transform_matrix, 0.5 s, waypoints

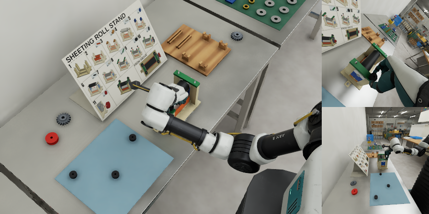R 451 -379 153, 1 0 -100, -16 -99 0, 12, tips 15 28 125, 16 65 125, 6 45 63, -10 43 56, -22 42 51. Base. Camera 246 351 1233, 18 -54 -82, -95 -31 0
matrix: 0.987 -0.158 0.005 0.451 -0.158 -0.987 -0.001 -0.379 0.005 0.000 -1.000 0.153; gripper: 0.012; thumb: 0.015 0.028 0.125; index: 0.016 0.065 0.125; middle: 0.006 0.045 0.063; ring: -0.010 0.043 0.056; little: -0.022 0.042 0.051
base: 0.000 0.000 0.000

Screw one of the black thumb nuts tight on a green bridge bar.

matrix: 0.702 0.712 0.006 0.450 0.712 -0.702 0.002 -0.380 0.005 0.003 -1.000 0.150; gripper: 0.017; thumb: 0.016 0.025 0.125; index: 0.015 0.069 0.125; ring: -0.011 0.043 0.056
